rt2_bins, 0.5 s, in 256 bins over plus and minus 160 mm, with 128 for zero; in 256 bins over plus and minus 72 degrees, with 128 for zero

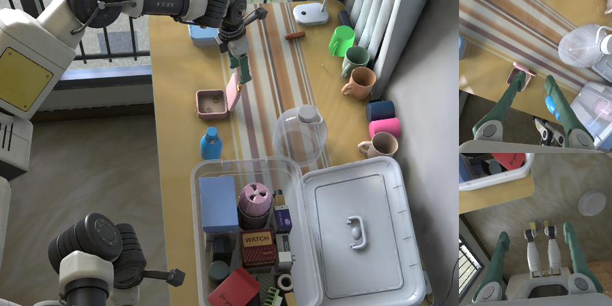R 429 1 311, 0 0 -100, 0 -100 0, 124. L 701 650 204, 20 0 -98, 37 -92 8, 46. Camera 532 -353 1475, 8 50 -86, 100 -6 6

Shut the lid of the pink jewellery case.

0 128 128 128 128 128 128 0 155 145 110 136 127 95 161
